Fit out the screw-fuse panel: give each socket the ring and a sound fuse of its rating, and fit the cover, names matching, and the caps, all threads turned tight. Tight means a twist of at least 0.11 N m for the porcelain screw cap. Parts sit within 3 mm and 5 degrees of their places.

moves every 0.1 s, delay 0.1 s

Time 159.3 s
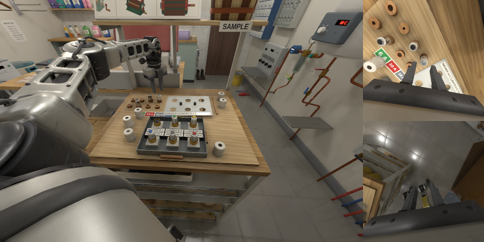C541 R608566261500600500562500422032e617529191 L465580404500600499574500567035e436523338 E538541

hold
hold
hold
L500507500
L501514500
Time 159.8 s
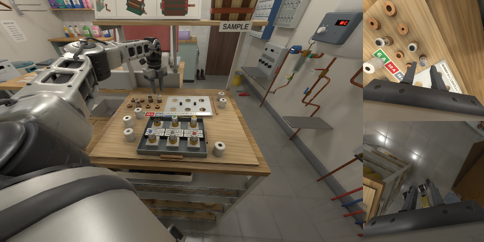C541 R608566261500600500562500422032e617529191 L465581405500600500574500567035e437523339 E538541

L501518500
L501517500
L500512500
L500505500
L500502500
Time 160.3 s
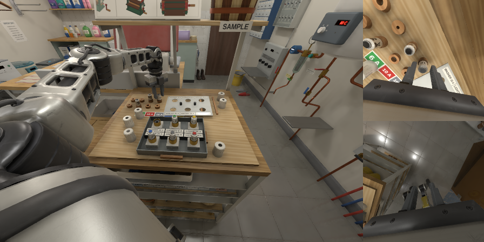C541 R608566261500600500562500422032e617529191 L465588405500600500574500567035e437527339 E538541

hold
L500500500
L500500500500500500465
hold
hold
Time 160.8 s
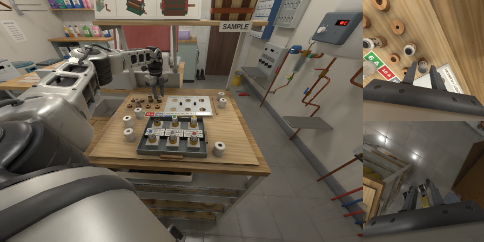C541 R608566261500600500562500422032e617529191 L465589405500600500574500567021e437527339 E538541

L500500500
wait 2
L500491500
L500482499
L501477495e494488497
L501478488e487486495
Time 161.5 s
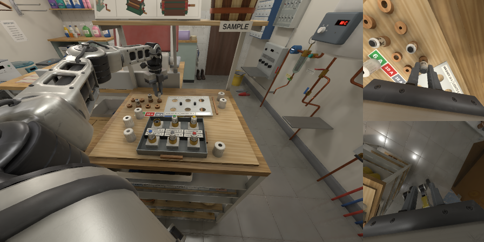C541 R608566261500600500562500422032e617529191 L465584404500600500574500567020e436525339 E538541

L502483474
L503490461
L505494454
L505496451
L505496451
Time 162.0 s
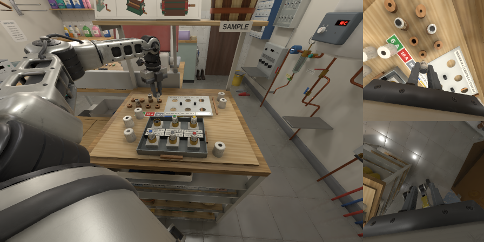C541 R608566261500600500562500422032e617529191 L467577388500600501574500567020e421521333 E538541

L505495450
L505495450
L505496451
L505497455
L504498460
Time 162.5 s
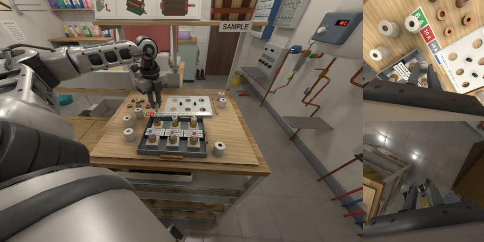C541 R608566261500600500562500422032e617529192 L470574359500600501574499567020e408525324 E538541

L503501474
L501505489
L501505497
hold
hold
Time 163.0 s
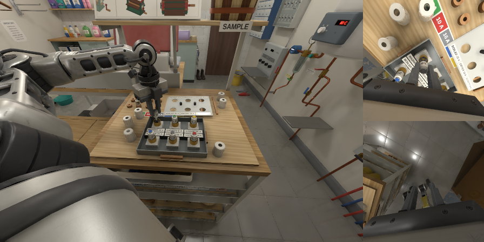C541 R608566261500600500562500422032e617529191 L471575349500600500574500567020e405527322 E538541

L500506499
L500512499
L500514499
L500513500
L500510500
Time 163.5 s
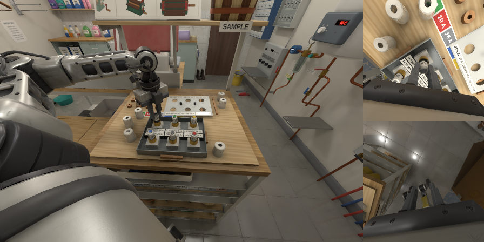C541 R608566261500600500562500422032e617529191 L471580349500600500574500567020e405528321 E538541

L500505500
hold
hold
L500501500500500500512
hold
hold
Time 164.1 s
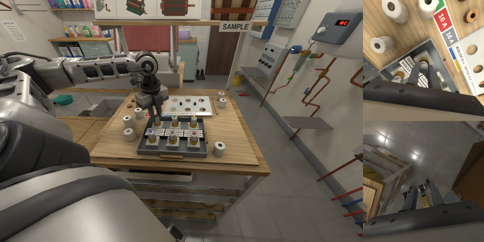C541 R608566261500600500562500422032e617529191 L471582349500600500574500567025e405528321 E538541

hold
hold
hold
L500491500
L501482501
L503479504500502500500
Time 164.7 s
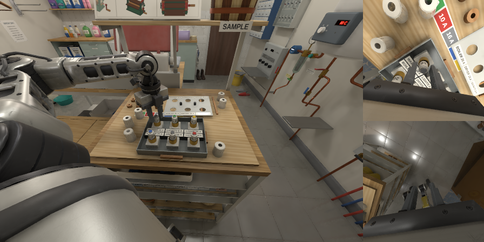C541 R608566261500600500562500422032e617529191 L471581349500600500574500567032e405528321 E538541

L507481509500506500500
L516488519501510500500e518485513
L523496529501514500540e526483518
L526500534500516499540
L527503534500517499540
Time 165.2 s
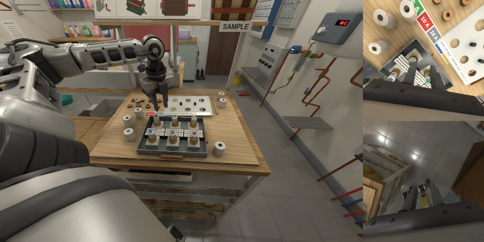C541 R608566261500600500562500422032e617529192 L478573357500600501583499555044e412522327 E538541

L527503534501517499533
L528503534501517498500
L528503534501517498500
L527504535501517499500
L527503535501517499500
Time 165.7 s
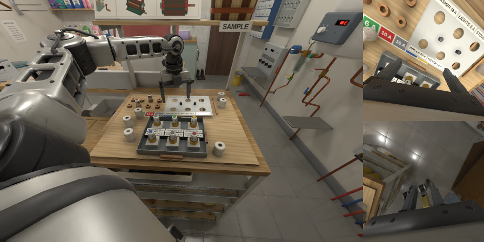C541 R608566261500600500562500422032e617529191 L493574376503600500597497526105e431519336 E538541

L527505533500516499500
L522512527500515499500
L517519521501512499500
L509518512501507499500
L503512504
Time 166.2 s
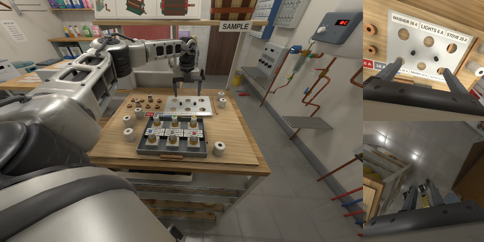C541 R608566261500600500562500422032e617529191 L505579391504600499600496499105e453522341 E538541

L500505501
hold
L500500500
hold
hold
L499508501500500501500
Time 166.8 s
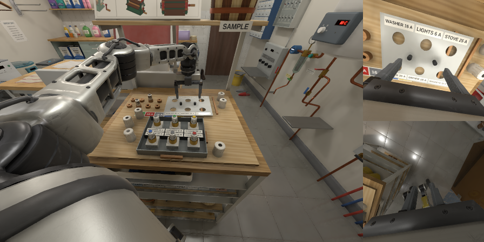C541 R608566261500600500562500422032e617529191 L507583393505600500600495495105e455524341 E538541

L499517502501500501500
L500522501
L499521500e502504501
L499514500e502502501
L500507500
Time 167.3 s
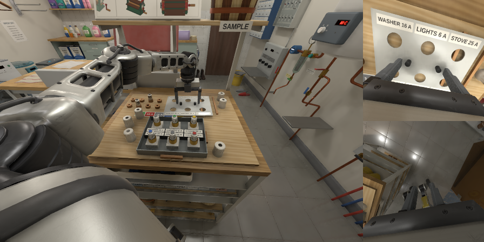C541 R608566261500600500562500422032e617529191 L506591394504600500600496495105e456527341 E538541

L500503500
hold
L500499500500500500460
L500500500500500500460
L500500500500500500460
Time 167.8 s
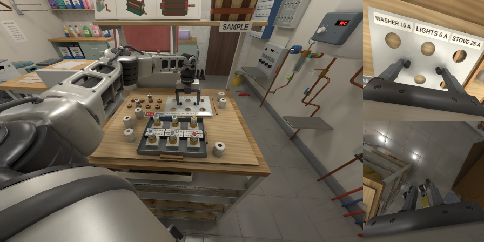C541 R608566261500600500562500422032e617529191 L506594394504600500600496495091e456528341 E538541

L500500500500500500490
L500500500500500500490
L500500500500500500490
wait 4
L500490499
L499478497500500501500
L497465489
L494458479
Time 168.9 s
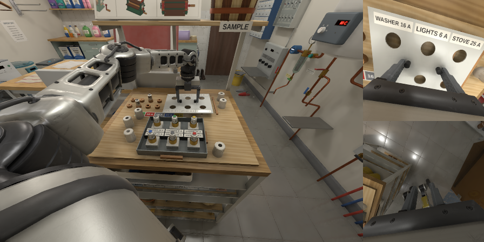C541 R608566261500600500562500422032e617529191 L506587392503600500600497495091e455525341 E538541

L490462468500500501500
L488471458
L487481452
L486487450499500501500
L485492449
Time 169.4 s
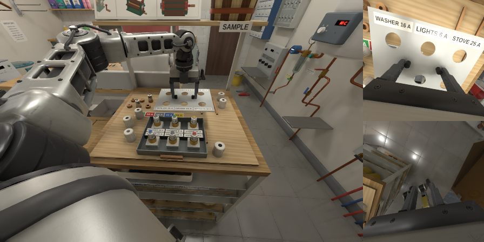C541 R608566261500600500562500422032e617529191 L500571372502600501600498495091e437517338 E538541

L485495448499500501500e471499489
L485496448e475499489
L486497449499500501500
L488505456
L491513466499500501500
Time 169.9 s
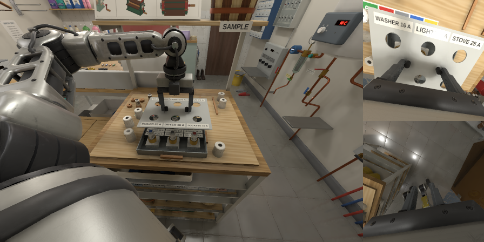C541 R608566261500600500562500422032e617529191 L492569344500600501600500495091e422517332 E538541

L495515481
L498512493
L500507498
L500502500
hold
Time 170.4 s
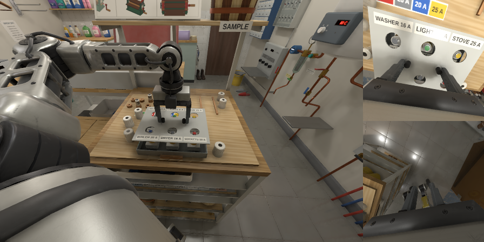C541 R608566261500600500562500422032e617529191 L490575337500600500600500495091e419520331 E538541

hold
hold
L500506500
L500513500
L500518500
L500520500501500499500
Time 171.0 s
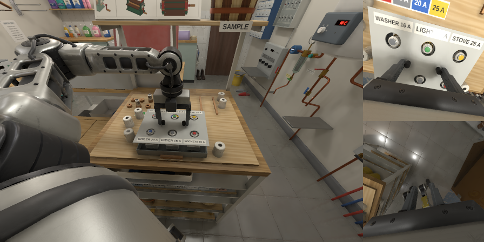C541 R608566261500600500562500422032e617529191 L490578337500600500600500495091e419521331 E538541

L500519500
L500516500500500500500
L500510500
L500504500
hold
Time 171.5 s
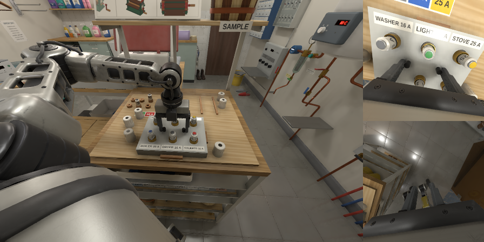C541 R608566261500600500562500422032e617529191 L490587337500600501600500495091e419524331 E538541

hold
L500501500500500500513
hold
hold
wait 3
L500490500e500494499
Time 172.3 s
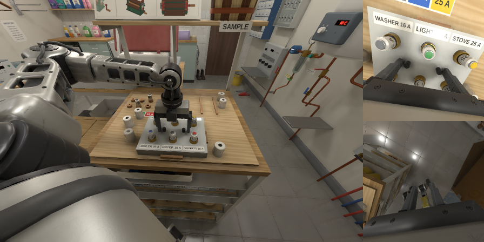C541 R608566261500600500562500422032e617529191 L490587337500600501600500495104e419524331 E538541

L502478499500497500500
L508470496500480500500
L516467492500462500460
L528476487500453500460e529481510
L537489482500449500460e538479512
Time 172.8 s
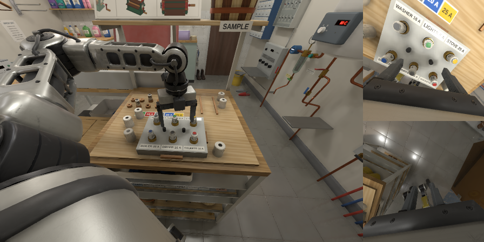C541 R608566261500600500562500422032e617529191 L495574334500600501594500533084e422519332 E538541

L542499479500447500484e544481511
L543505479500446499500e546486509
L543507479500445499500e548488506
L543508479500445499500e549489502
L540511481500448499500e546492499
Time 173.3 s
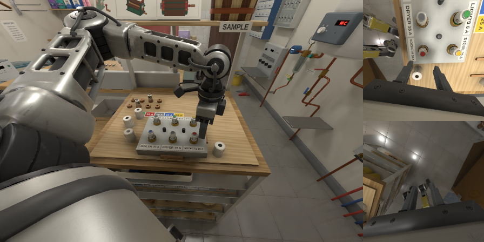C541 R608566261500600500562500422032e617529191 L519575323499600500521500598052e447509338 E538541

L534512483500454499500e540495497
L521512489500472499500
L509511496500490499500
L502507500
L500503500
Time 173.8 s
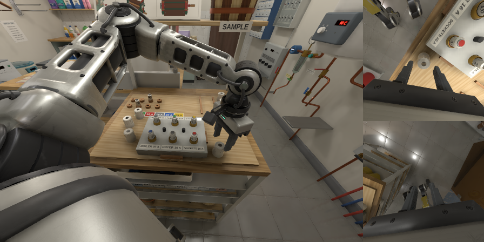C541 R608566261500600500562500422032e617529191 L531581317500600500466500594052e465507337 E538541

hold
hold
hold
L499507501
L498515501
L498520501
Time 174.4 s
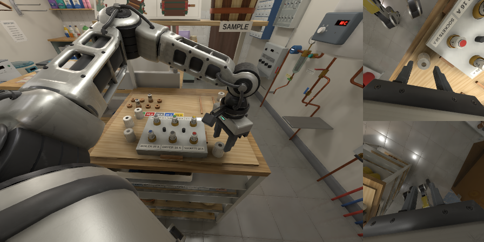C541 R608566261500600500562500422032e617529192 L531583317500600500467500594052e465509337 E538541

L500520501
L500514500
L500506500
L500502500
hold
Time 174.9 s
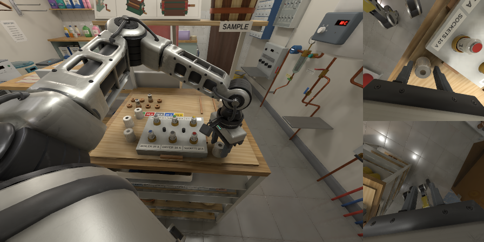C541 R608566261500600500562500422032e617529191 L531591317500600500467500594052e466512338 E538541

hold
L500500500500500500478
hold
hold
hold
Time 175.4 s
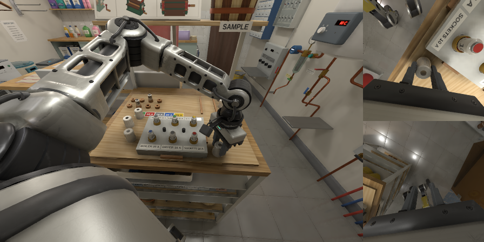C541 R608566261500600500562500422032e617529191 L531591317500600500467500594035e466513338 E538541

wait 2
L500493500500491500500
L499485500500480500500
L498477500500466500500e495484496
L497470501500454500500e493479494
L493468502500448500500e488478493
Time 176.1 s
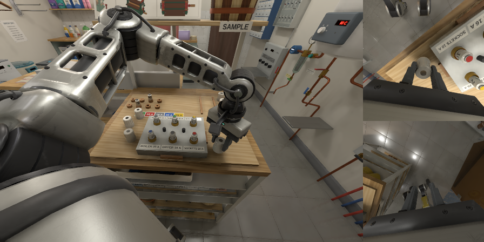C541 R608566261500600500562500422032e617529191 L530583317500600500433500574035e464509337 E538541

L489470503499446500500e484480493
L484474506499446500500
L478478508500446501500
L473485509500446501500
L471492510500447500500
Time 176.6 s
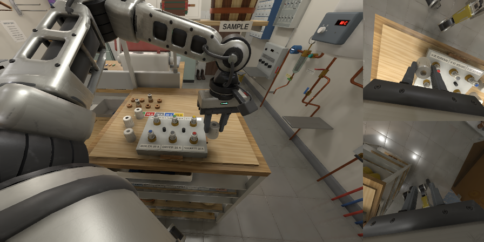C541 R608566261500600500562500422032e617529191 L521568320500600500402500480035e454499334 E538541

L472498510500451500500e471496494
L476502508500458501500e476497494
L485506505500475501500e486500497
L493509502500492500500
L498506501
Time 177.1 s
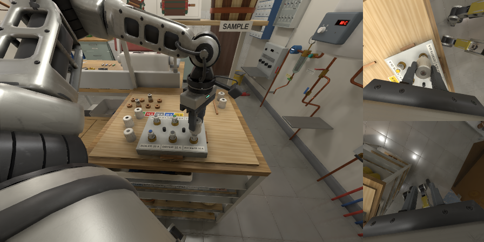C541 R608566261500600500562500422032e617529191 L509569324500600500439500421035e440497331 E538541

hold
hold
L501508500
L501516500
L500520500
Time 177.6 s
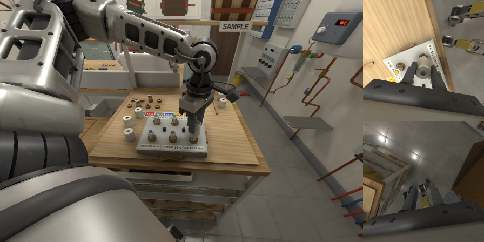C541 R608566261500600500562500422032e617529192 L509573324500600500439500421035e440498332 E538541

L500520500
L500514500
L500506500
hold
L500502501
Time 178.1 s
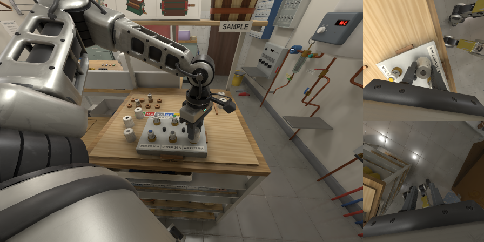C541 R608566261500600500562500422032e617529192 L509579324500600500438500421036e441501334 E538541

hold
hold
L499502501500523500500
L499502501500547500500e499505502
L499503501500555500500
L500503501500556500500
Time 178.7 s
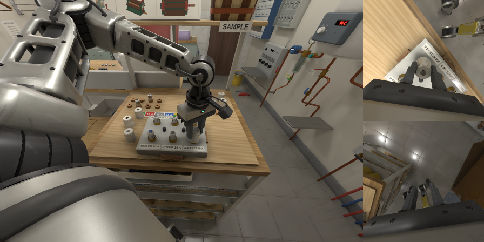C541 R608566261500600500562500422032e617529192 L509580324500600500410500456035e441502334 E538541

L500503501500557500500
L500503501500557500500e499506502
L500503501500557500500
L500503501500557500500
L501503501500556500500e500505502
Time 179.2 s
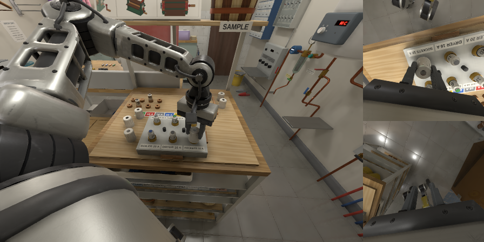C541 R608566261500600500562500422032e617529192 L509580324500600500418500558035e440506335 E538541

L501503501500556500500
L501503501500557500500
L501503501500557500500e500506502
L502503501500557500500
L502503500500556500500
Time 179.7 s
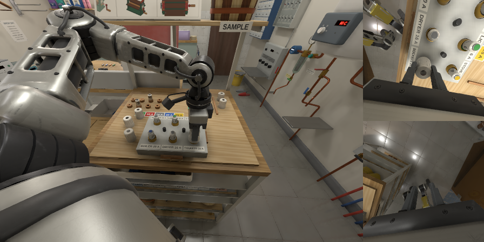C541 R608566261500600500562500422032e617529192 L509580325500600500511500599035e440509336 E538541

L502503500500556500500e502503501
L502503500500557500500
L502503500500557500500
L501503499500557500500
L501503499500557500500e501503501
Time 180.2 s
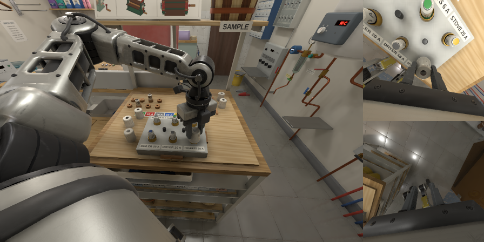C541 R608566261500600500562500422032e618529191 L509580325500600500593500538035e439512337 E538541

L501503499500557500500
L501503499500557500500
L501503499500556500500e501504501
L500502499500556500500
L500502499500557500500
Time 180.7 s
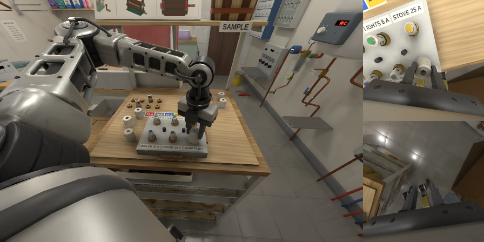C541 R608566261500600500562500422032e617529191 L509580325500600500578500437035e439514337 E538541

L500503499500557500500e500504501
L500503499500553500500
L500502500500533500500
L499502500500512500500
hold
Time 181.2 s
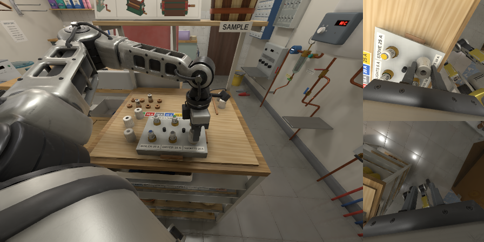C541 R608566261500600500562500422032e617529192 L509580324500600500507500400035e439516338 E538541

hold
L500500500
hold
hold
hold
L500500500500500500513
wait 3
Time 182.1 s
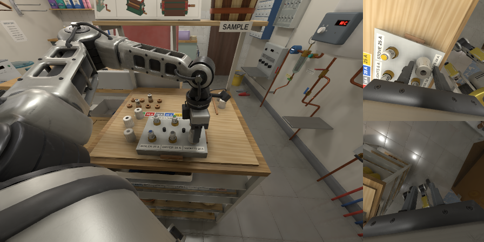C541 R608566261500600500562500422032e617529191 L509580324500600500506500400048e439516338 E538541

L500500500500498500500
L500501500500480500500
L499502500500458500500
L499502500500446500500e501496499
L500501500500443500500
